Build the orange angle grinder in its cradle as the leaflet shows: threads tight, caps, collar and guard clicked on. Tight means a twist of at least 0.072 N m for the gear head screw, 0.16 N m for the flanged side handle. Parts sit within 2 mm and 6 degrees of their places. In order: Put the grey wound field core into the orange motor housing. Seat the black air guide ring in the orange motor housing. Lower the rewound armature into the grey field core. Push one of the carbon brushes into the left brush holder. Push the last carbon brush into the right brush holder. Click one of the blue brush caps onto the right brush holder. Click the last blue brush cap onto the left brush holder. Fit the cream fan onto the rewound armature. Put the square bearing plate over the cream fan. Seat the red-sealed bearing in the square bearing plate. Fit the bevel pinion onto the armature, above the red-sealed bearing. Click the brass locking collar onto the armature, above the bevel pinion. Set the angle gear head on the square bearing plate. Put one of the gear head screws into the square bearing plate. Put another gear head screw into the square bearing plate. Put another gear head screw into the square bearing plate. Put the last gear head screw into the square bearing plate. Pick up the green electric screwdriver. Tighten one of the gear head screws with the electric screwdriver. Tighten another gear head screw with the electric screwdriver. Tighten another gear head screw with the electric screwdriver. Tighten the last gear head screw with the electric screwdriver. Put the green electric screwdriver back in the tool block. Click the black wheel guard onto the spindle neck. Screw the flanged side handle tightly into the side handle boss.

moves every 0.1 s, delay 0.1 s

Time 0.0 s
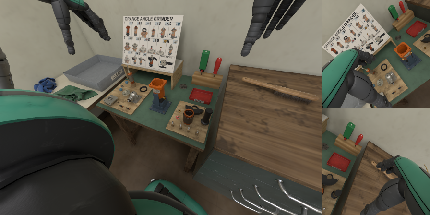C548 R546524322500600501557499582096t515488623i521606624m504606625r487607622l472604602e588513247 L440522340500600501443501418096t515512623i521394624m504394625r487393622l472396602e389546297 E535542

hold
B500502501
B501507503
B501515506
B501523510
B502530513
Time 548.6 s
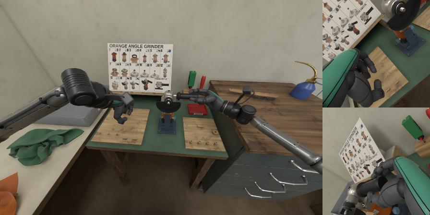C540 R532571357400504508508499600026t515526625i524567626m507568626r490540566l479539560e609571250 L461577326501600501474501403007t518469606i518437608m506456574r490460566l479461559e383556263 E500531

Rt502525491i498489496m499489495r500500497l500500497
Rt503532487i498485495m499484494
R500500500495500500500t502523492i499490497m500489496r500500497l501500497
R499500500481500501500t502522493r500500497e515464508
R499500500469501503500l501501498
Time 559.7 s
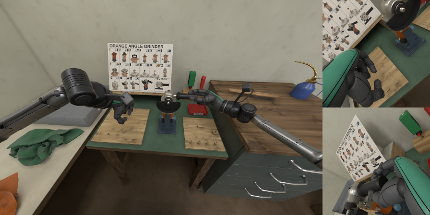C540 R531571357400504508508517598021t515529624i524565625m505567624r490540561l479540555e612563252 L461577326501600501474501403007t518469606i518437608m506456574r490460566l479461559e383556263 E500531

R500500500468502503500r500500497l500500498
R500500500467502503500
R501500500466501502500r500501498l500501498
R500500500466501502500
R500500500467502502500
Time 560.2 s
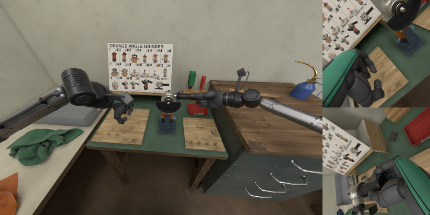C540 R531571357400504508509566575021t515530624i524565625m505567624r491540558l479541553e615549257 L461577326501600501474501403007t518469606i518437608m506456574r490460566l479461559e383556263 E500531

R500500500467502502500i497482494r499501498l500501499
R500500500467501503500
R500500500468501503500
R500500500468501503500t503530488i498483494m501484494r500502499l500500499
R500500499467501502500t503524491i499486495m501487495
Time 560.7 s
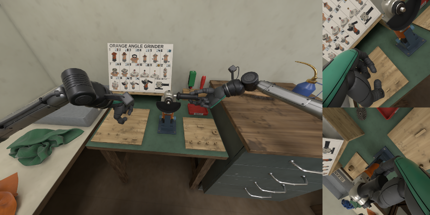C540 R531571357400504508506597523021t514530624i523565625m505567625r490541556l478542551e610545266 L461577326501600501474501403007t518469606i518437608m506456574r490460566l479461559e383556263 E500531

R500499499467501502500t505528489i498485495m500485494
R499499499468501503500t507531487i497484494m499482492
R500500499468501503500t510532486i497484494m498480492
R500499498467501503500e474496523
R500499498468501503500t514532487i497486495
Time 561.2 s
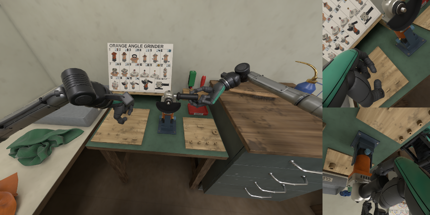C540 R531571358400505508501593464020t507530623i525561625m507569625r490543556l478542551e599544278 L461577326501600501474501403007t518469606i518437608m506456574r490460566l479461559e383556263 E500531

R500498498475501503500t515531487
R500497498484501502500
R500498498505500500500t520530488i497490496
hold
Rt522531487
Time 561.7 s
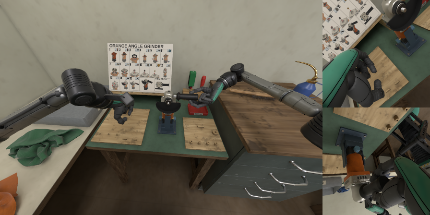C540 R531572358400505509499583444019t506530623i525560624m507569625r490543556l478542551e591543284 L461578326501600501474501403007t518469606i518437608m506456574r490460566l479461559e383556263 E500531

hold
Rt521531486i496488495m498479491
R500499499500500500500
Rt520531487i497489495m498480491
hold
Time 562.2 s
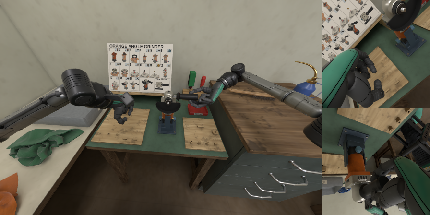C540 R531572358401505509500584446019t509530623i524560625m507569625r490543556l478542551e592544283 L461578326501600501474501403007t518469606i518437608m506456574r490460566l479461559e383557263 E500531

hold
Rt513524492i498491497m499485494
Rt506508498i499497499m499495498
Rt499500500i500501500m500501500
Rt500499500i500501500m500501500
Rt500498500i500502500m500501500
Rt501498500i500503500m500502500
Rt502493500i500507500m500505500r500499501l500499501
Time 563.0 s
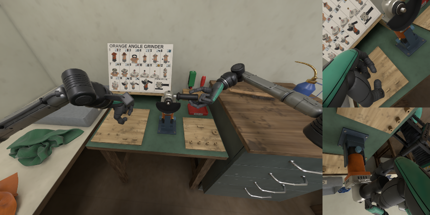C540 R531572358401505509499583445024t508528623i524563625m507571625r490543556l478542551e592544283 L461578326501600501474501403007t518469606i518437608m506456574r490460566l479461559e383557263 E500531

Rt504487500i500514500m500510500r500499502
Rt504489500i499514500r500498506l500499504
Rt504494501i499508501m499504500r500499504
Rt502499501m499499500l501499506
R500500500r500498503l501500503
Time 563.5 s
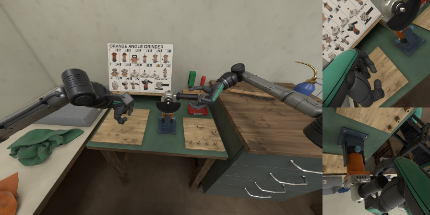C540 R531572358400505509499584445050t513515624i524579625m507581625r490541560l478540554e592544283 L461577326501600501474501403007t518469606i518437608m506456574r490460566l479461559e383557263 E500531

Rm500498500r500498504l500500503
Rt501500500l500500502
R502499500r500500502
R511499498r500501501
R522497497r500501501l501499501
